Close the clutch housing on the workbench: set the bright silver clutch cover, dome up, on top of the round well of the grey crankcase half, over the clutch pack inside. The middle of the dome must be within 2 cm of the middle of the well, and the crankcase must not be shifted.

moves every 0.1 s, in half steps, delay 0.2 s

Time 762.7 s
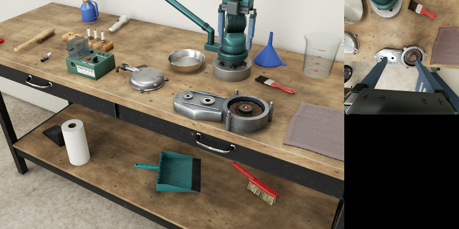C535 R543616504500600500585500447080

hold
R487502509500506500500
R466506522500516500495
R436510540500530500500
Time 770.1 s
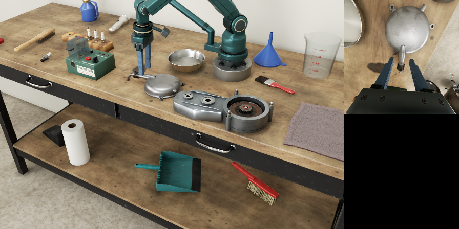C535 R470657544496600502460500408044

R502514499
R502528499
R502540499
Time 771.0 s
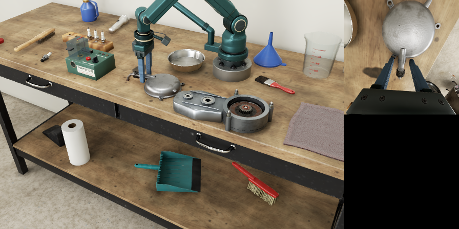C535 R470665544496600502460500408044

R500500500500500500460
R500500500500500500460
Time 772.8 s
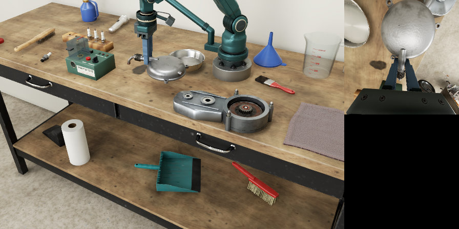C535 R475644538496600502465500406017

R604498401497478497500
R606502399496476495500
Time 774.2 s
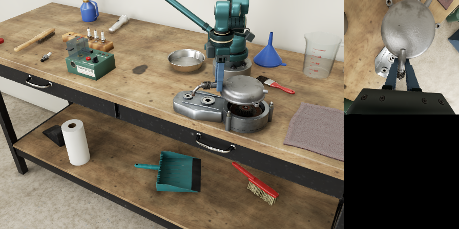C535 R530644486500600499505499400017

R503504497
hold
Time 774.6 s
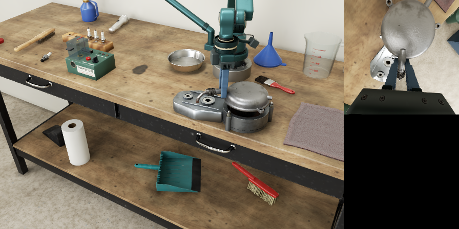C535 R533647484500600499505499400017

R500502500500500497500
R500506500500498494500
R502510499
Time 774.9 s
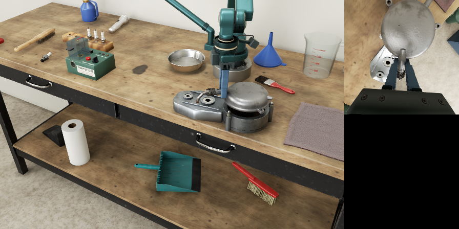C535 R533647484500600498505498400017

R502512499
R500512500
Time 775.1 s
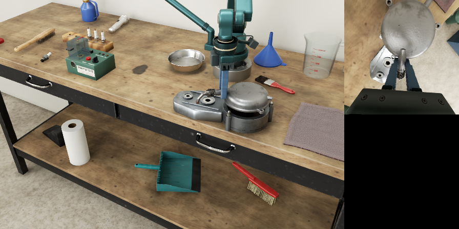C535 R533648484501600499506499400017

R500512500
R500512500
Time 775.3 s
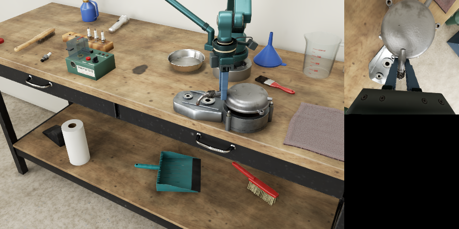C535 R533649484502600499506499400017

R500512500
R500514500
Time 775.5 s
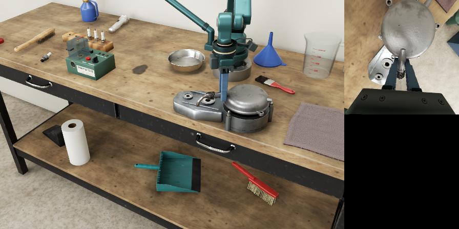C535 R533651484502600499506499400017

R500514500
R500514500
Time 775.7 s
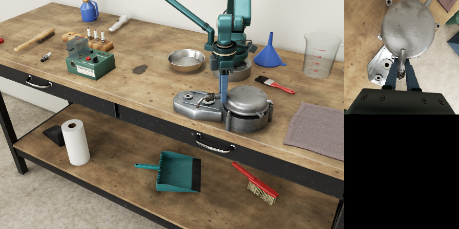C535 R533652484502600499506499400017

R501512502
R500510500
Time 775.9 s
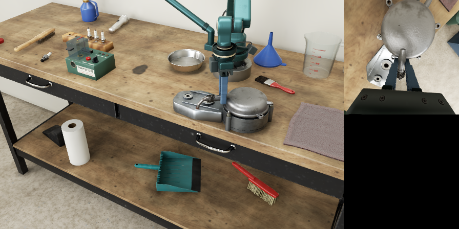C535 R533653484502600499506498400017

hold
R500498500
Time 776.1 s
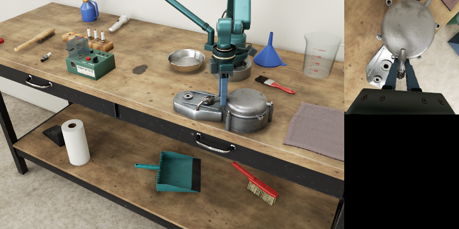C535 R533654484502600499506499400017

hold
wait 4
R500500500500500500518
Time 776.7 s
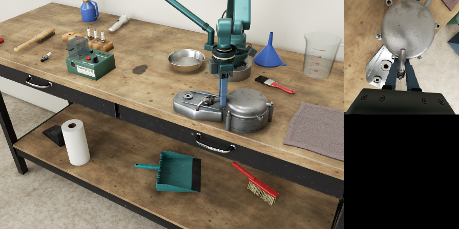C535 R533654484502600499506499400017

hold
hold
hold
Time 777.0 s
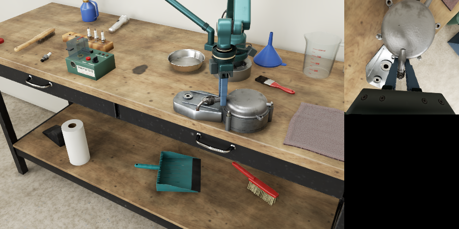C535 R533654484502600499506498400019

R500498500
R500484500
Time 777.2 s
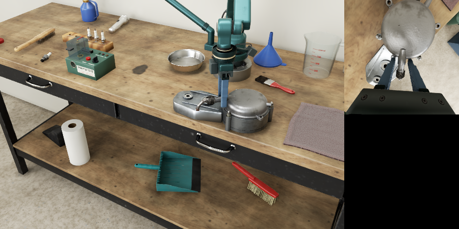C535 R533654484502600499506498400035

R500466500500500500513
R498434501
R498408501500500500534
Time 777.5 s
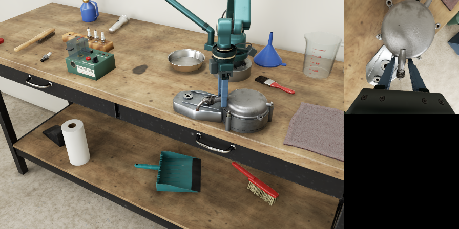C535 R533654484502600499506499400035

R498396501
R500402503
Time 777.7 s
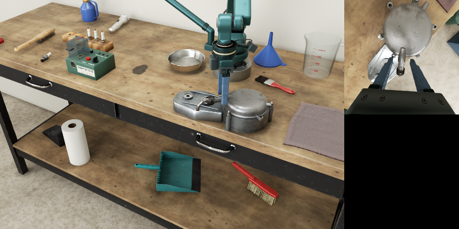C535 R533649484502600499506498400048

R500430503
hold
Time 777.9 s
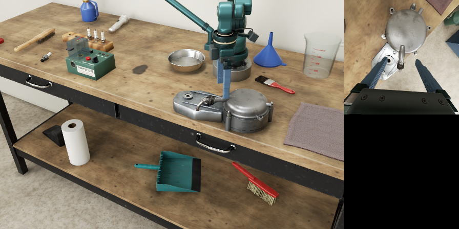C535 R532641484502600498506498400080

R498486501
hold
